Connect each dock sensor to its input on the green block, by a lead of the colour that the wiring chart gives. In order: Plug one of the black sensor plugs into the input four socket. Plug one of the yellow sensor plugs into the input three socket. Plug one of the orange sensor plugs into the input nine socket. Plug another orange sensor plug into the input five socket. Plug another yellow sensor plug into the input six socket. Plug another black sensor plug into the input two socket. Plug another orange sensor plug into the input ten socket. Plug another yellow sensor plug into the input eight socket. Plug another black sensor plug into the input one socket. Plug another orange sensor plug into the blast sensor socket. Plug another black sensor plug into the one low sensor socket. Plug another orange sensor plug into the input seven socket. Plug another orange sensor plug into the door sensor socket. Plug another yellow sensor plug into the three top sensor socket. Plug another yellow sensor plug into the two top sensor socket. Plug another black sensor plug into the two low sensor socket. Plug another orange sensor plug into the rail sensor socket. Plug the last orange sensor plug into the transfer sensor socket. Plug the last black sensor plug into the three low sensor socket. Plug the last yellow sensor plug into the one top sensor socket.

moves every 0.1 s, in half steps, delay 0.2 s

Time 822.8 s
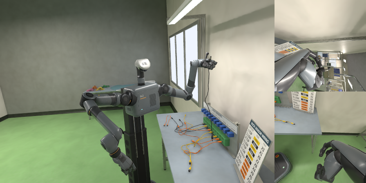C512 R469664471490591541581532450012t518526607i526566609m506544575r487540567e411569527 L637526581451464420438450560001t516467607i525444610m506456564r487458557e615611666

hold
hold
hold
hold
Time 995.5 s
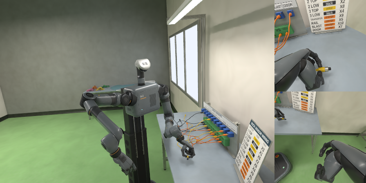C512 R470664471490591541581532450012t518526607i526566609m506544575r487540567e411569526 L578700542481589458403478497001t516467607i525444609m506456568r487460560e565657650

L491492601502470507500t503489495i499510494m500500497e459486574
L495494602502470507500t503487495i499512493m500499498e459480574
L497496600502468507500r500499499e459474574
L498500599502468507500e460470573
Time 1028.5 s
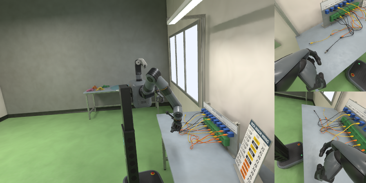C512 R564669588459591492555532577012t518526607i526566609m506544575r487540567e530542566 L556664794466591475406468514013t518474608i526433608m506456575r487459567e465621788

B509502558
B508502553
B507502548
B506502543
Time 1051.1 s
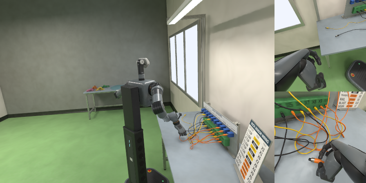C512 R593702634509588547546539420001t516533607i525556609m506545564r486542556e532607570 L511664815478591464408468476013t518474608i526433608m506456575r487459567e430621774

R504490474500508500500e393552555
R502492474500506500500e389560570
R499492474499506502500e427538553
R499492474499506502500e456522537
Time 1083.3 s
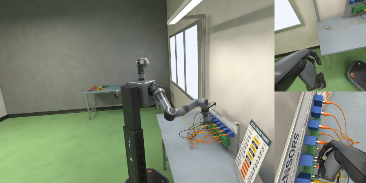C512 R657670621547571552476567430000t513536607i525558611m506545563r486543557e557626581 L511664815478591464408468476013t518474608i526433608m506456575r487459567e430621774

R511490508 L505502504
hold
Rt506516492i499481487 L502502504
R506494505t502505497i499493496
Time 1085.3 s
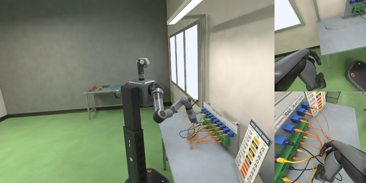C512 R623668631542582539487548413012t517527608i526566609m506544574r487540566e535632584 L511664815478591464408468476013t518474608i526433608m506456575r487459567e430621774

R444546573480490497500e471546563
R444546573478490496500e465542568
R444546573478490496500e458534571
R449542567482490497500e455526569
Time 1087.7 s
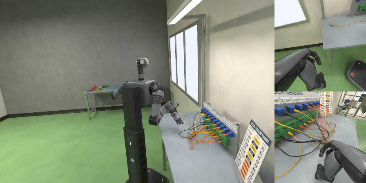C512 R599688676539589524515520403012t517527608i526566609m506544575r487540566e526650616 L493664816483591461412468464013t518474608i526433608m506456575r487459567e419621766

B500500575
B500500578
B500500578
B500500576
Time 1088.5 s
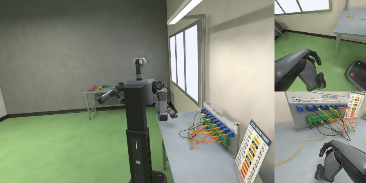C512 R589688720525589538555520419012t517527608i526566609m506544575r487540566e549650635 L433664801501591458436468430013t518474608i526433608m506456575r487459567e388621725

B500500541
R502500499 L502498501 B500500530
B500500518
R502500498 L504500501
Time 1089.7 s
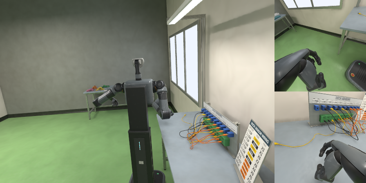C512 R581688735518589542568520429012t517527608i526566609m506544575r487540566e556650645 L414664789508591458449468420013t518474608i526433608m506456575r487459567e381621704

R582502561500496500500e542520557
R587500564500496500500e549516561
R587500564502496500500e547512562
R587502564502494500500e545508562
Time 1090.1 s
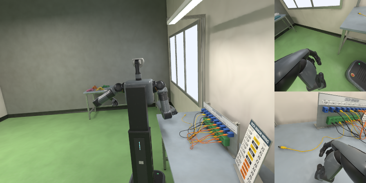C512 R597688747517589542569519431012t517527608i526566609m506544575r487540566e562654656 L414664789508591458449468420013t518474608i526433608m506456575r487459567e381621704

R587504564e545502562
R587506564500496500500
R585510564500496500500
R582522561502496500500
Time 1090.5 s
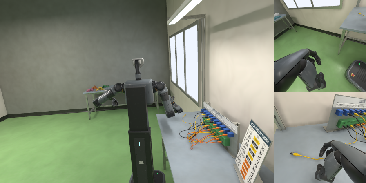C512 R616689761515589543572520433012t517527608i526566609m506544575r487540566e572656670 L414664789508591459449468420013t518474608i526433608m506456575r487459567e381621703

R577534556502496500500
R555550542e528490539
R533556524500496498500
R514540509
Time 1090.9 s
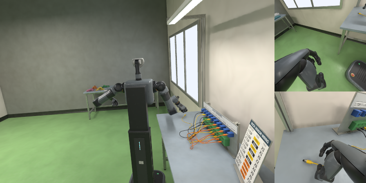C512 R633695774513589543573520435012t517527608i526566609m506544575r487540566e580654683 L414664789508591458449468420013t518474608i526433608m506456575r487459567e381621703

R504514501
R500502498502500500500
hold
R500504500
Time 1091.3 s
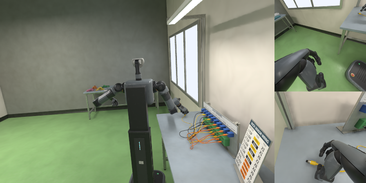C512 R636702777513589543575520436012t517527608i526566609m506544575r487540566e582653687 L414664789508591458449468420013t518474608i526433608m506456575r487459567e381622704

R506516509
R512530518
R512538520500502500500
R509540513
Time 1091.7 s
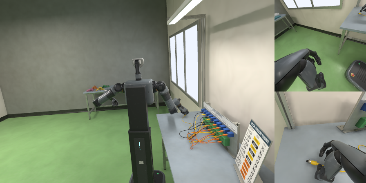C512 R637704778513589544574520436012t517527608i526566609m506544575r487540566e582653687 L414664789508591458449468420013t518474608i526433608m506456575r487459567e381622704

R504534507
R500526500
R500514498
hold
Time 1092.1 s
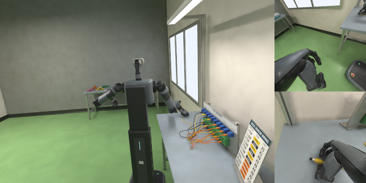C512 R639712780514589543574520436012t517527608i526566608m506544575r487540566e582653692 L414664789508591458449468420013t518474608i526433608m506456575r487459567e381622704

hold
Ri500501502r500500501
Rt500501500i500499502
R498504498500496502500t500504500i499497501
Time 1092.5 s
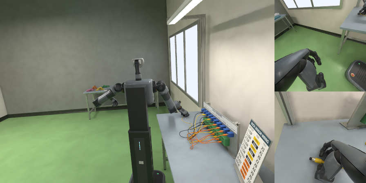C512 R639712780514589543574519436012t517527608i526565608m506544575r487540566e582653693 L413664789508591458449468420013t518474608i526433608m506456575r487459567e381621704

R498500498500494502500t500504500i499496501
Rt500504500i499496501
R500504500i499495500
Rt500502500i499495500
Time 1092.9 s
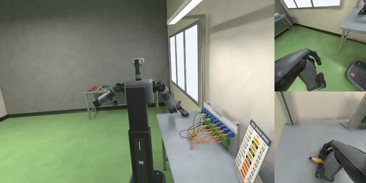C512 R639712780513589544576520438006t517530608i525562609m506544575r487540567e582653691 L414664789508591458449468420013t518474608i526433608m506456575r487459567e381622704

Rt500502500i499495500
Rt501500499i500499499r500500499
Rt501505497i500496497m500500498r500500497
Rt502510494i500492494m500500497
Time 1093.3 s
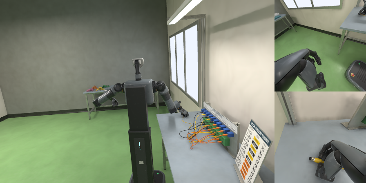C512 R639712780513589544576520438002t517532608i525557609m506544575r487540567e582653691 L414664789508591458449468420013t518474608i526433608m506456575r487459567e381622704

R500498500t501511495i499491495m500500497r500500497
R499476496t502511496i499489495m500500497r500500497
R500456492500496500500t502509497i499491496m500500497r500500497e510496478
R502454489500480500500t502505499i499494498m500500497r500500497
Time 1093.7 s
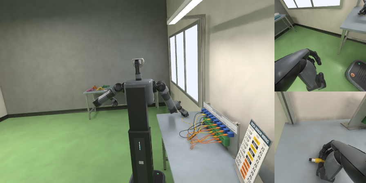C512 R638712780512589544576520438000t516533606i525556608m506544571r487541563e582653691 L414664789508591458449468420013t518474608i526433608m506456575r487459567e381622704

R504460491500464502500t502504499i499496498m500500497r500500497
R506460491500452502500i500495497m500500497
R505456493500444502500m500500497r500501497
R504454491498438502500t502505498m500500497e545470442
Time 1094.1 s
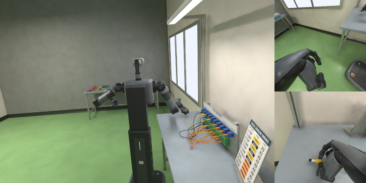C512 R639702778503589545586521453001t516533607i525556609m506544567r487541560e585652684 L414664789508591458449468420013t518474608i526433608m506456575r487459567e381621704

R504452491499436504500e552462444
R504452491499436504500t502506497i499494496m500501498r500501499e551456451
R504450491498436502500t502508497i499493496e551452459
R504452489498436502500t502509496i499492495e550448465
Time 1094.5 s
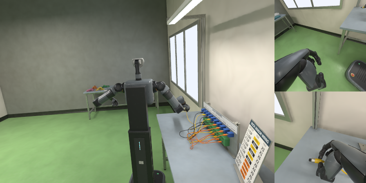C512 R639693776481589540597523496001t516533607i525556609m506544564r487542557e594646672 L414664789508591458449468420013t518474608i526433608m506456575r487459567e381621704

R503454487498436502500t503510496i499491494r500501500e549444472
R503454485498436502500t503511495i499489493
R501454484496436503500
R500458480496436503500t503512495i499488493
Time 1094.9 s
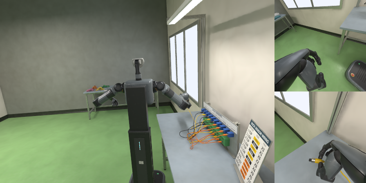C512 R639683773463590525588525541001t516533607i525556609m506545563r486543557e605635664 L414664789508591458449468420013t518474608i526433608m506456575r487459567e381621704

R499462474496436501500
R498466470496436501500
R498468468496436501500
R497472466496436499500
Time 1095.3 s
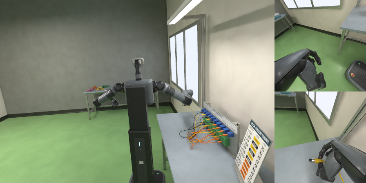C512 R638674767456590502558527577001t516533607i525556609m506545563r486543557e613623661 L414664789508591458449468420013t518474608i526433608m506456575r487459567e381621704

R496476462496436499500
R494480460496436499500
R494484458496436499500
R492488459496438499500
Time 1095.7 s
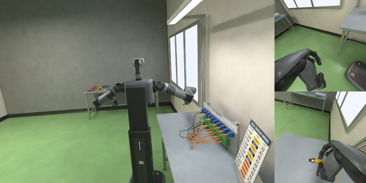C512 R637669758461590479516529594001t516533607i525556609m506545563r486543557e617616663 L414664789508591458449468420013t518474608i526433608m506456575r487459567e381621704

R493488456495438497500
R493490455495436497500
R493490455495436497500
R493492455497436496500
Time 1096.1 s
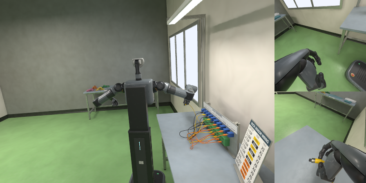C512 R636666748478590462472532591001t516533607i525556609m506545563r486543557e619612664 L414664789508591458449468420013t518474608i526433608m506456575r487459567e381621704

R492494453497436496500
R494496450497436496500
R496496450497436495500
R496496450499436494500
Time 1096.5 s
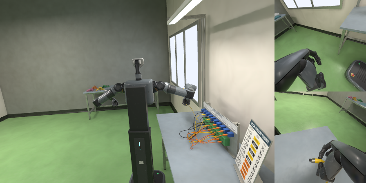C512 R635664738501589455433534566001t516533607i525556609m506545563r486543557e621609664 L414664789508591458449468420013t518474608i526433608m506456575r487459567e381621704

R496498450499436496500
R498500449499436496500
R500500449499438496500
R500502449501438496500e492476463
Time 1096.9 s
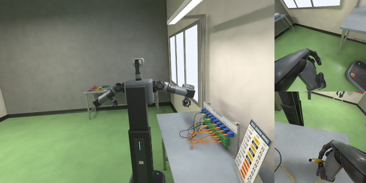C512 R635664727525589462411537527001t516533607i525556609m506545563r486543557e620605660 L414664789508591458449468420013t518474608i526433608m506456575r487459567e381621704

R501504447501436496500
R501504447501436496500t504511496
R504504448501436496500t504507498i499492495
R506506448502436498500t504508497i499491494
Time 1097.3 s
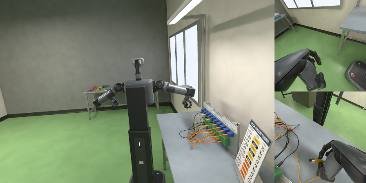C512 R636664717542588479409539484001t516533607i525556609m506545563r486543557e619601651 L414664789508591458449468420013t518474608i526433608m506456575r487459567e381622704

R508506449504436497500t503505499i499494496
R514508450504438497500t503507498i499492495
R519512453504438497500t503506498i500493496
R526516466502440498500e467498458
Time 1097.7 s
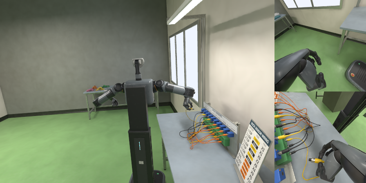C512 R637665706548588504428542444001t517533608i525556609m506545563r486543557e613598639 L414664789508591458449468420013t518474608i526433608m506456575r487459567e381621704

R533516481502444500500e474508471
R535516493502452500500t502507497i499492495e480512480
R536512497502464498500t502506498i500494496e483520487
R535508499502480500500t502507497i499492495
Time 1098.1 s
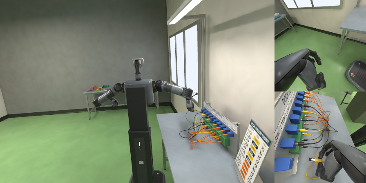C512 R643668700541588525458543420001t517532608i525556609m506545563r486543557e606597630 L414664789508591458449468420013t518474608i526433608m506456575r487459567e381622704

R532504498t502506498i499494496
R520500500
hold
hold
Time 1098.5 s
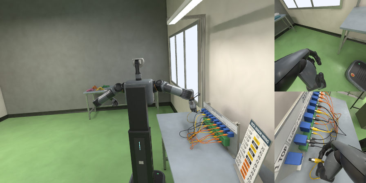C512 R650670700537587531468544416001t517532608i525556609m506545563r486543557e604600629 L414664789508591458449468420013t518474608i526433608m506456575r487459567e381621704

R500500500
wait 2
R510500498499492494500
R518502496500486490500
R518502496
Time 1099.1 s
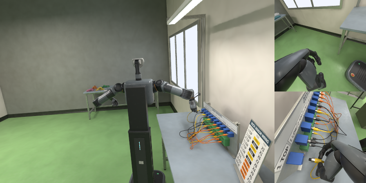C512 R651670700538587531468544416001t517532608i525556609m506545563r486543557e604600629 L414664789508591458449468420013t518474608i526433608m506456575r487459567e381621704

R514500497
R514500499
R515500501
hold
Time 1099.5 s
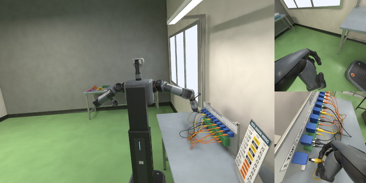C512 R654670700539586534475545414001t517532608i525556609m506545563r486543557e604599629 L414664789508591458449468420013t518474608i526433608m506456575r487459567e381621704

Rt502507497i499492495
R504500499t502508497i499491494
Rt503510496i499490493
Rt503511496i499489493
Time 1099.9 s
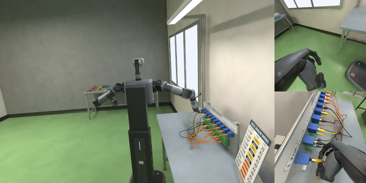C512 R656670700539586533476545414001t517533608i525556609m506545563r486543557e605599629 L413664789508591458449468420013t518474608i526433608m506456575r487459567e381621704

Rt503512495i499488492
Ri499487492
hold
Rt504515494i499485490
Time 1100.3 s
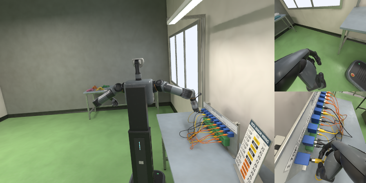C512 R656670700539586533475545414001t516533608i525556609m506545563r486543557e605599629 L413664789508591458449468420013t518474608i526433608m506456575r487459567e381621704

R505498503499500496500t505521489i498480485m500500501
R506498507501500494500t505522488i498479483
R510496508501498494500t506522488
R512494510501498494500i498478482
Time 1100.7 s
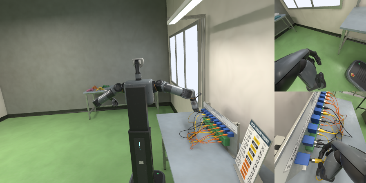C512 R656670700540585533476545414000t516534608i525556609m506545563r486543557e605598629 L413664789508591458449468420013t518474608i526433608m506456575r487459567e381621704

R517492511500500492500
R519492514500500492500
R519494514501498494500 L502500502
R521494512
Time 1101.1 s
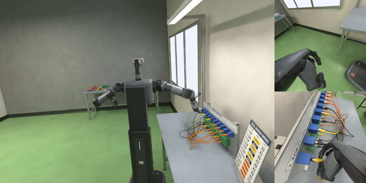C512 R657670700544584533477546414000t516535607i525557610m506545564r486543557e605598630 L413664789508591459448468420013t518474608i526433608m506456575r487459567e381621704

Rt505520488i498477484m500500499
hold
hold
hold
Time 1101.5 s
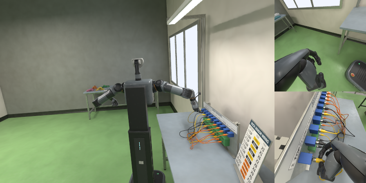C512 R658669701545583533478546414000t515536607i525558610m506545564r486543557e606598630 L413664789508591459448468420013t518474608i526433608m506456575r487459567e381621704

hold
hold
R503498505t505515492i498481487
R500500502t502505498i500493497
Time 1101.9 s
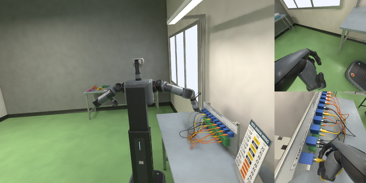C512 R658669701545583533478546414000t514536607i525558611m506545563r486543557e606598630 L413664789508591459449468420013t518474608i526433608m506456575r487459567e381621703

R500500502t500499500i500501500
R498496500
R489490496t500498500i500502500
R476484495t500497500i500502500
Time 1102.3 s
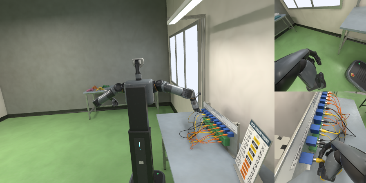C512 R658669701546582534479547414001t514535607i525560611m506545563r486543557e605598630 L413664789508591458449468420013t518474608i526433608m506456575r487459567e381621703

R462472495498500502500t501494500i501506499m500499502r500499501 L500500500
R453462499497502507500t502489501i501510499m500499505r500499505
R447468502491502516500t502485500i501513498m500500506r500499505
R442480506485502526500t502489500i501510499m500500506r500499505
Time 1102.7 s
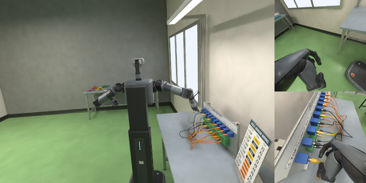C512 R652665700545583533479546414007t514531607i525564610m506545564r486543557e603597627 L414664789508591458449468420013t518474608i526433608m506456575r487459567e381621703

R442484508482504532500t501493500m500500506r500499505
R446482507482504534500t501497500m500499505r500499504
R459468510482504534500r500499503
R473452516484504532500e537476541
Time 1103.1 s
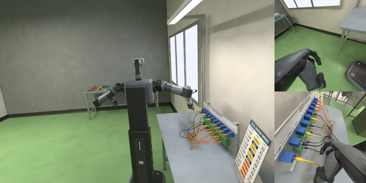C512 R639660700529593523469532410026t517517607i527576609m506544572r487541565e605597629 L414664789508591458449468420013t518474608i526433608m506456575r487459567e381621703

R489442518485504528500e540456545
R500444518488502523500e535444542
R502464512493500514500e519462523
Re506488509
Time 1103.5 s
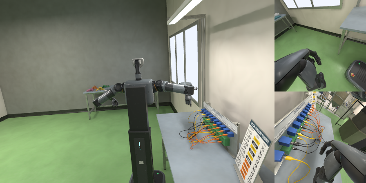C512 R634650703509599512462514409026t517517607i527576609m506543574r487540567e612592637 L414665789508591458449468420013t518474608i526433608m506456575r487459567e381621703

R500498500500502502500
hold
hold
hold
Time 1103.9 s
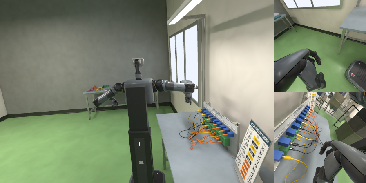C512 R634647704505599510461511409026t517517607i527576609m506543574r487540567e615588640 L414664789508591458449468420013t518474608i526433608m506456575r487459567e381621703

hold
R500500502
hold
hold
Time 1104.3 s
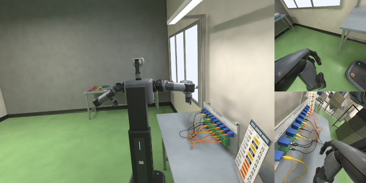C512 R634647704505599510461511409026t517517607i527576609m506543574r487540567e614588640 L414665789508591458449468420013t518474608i526433608m506456575r487459567e381621703

hold
R486500531
R470500563
R462498581e535466570
R459500588e531450581
